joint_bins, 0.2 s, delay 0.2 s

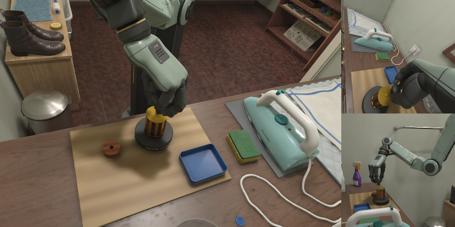R joints 57 18 102 40 -110 -69, 439 -327 161, 2 -2 -100, 88 48 1, 23, tips 19 34 149, 31 76 150, 8 76 150, -13 52 67. Torso joints 776. Camera 727 -541 532, -50 44 -74, 51 85 15

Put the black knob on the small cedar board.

121 122 132 121 157 143 17 128 128 128 128 128 128 128 128 128 128 128 128 128
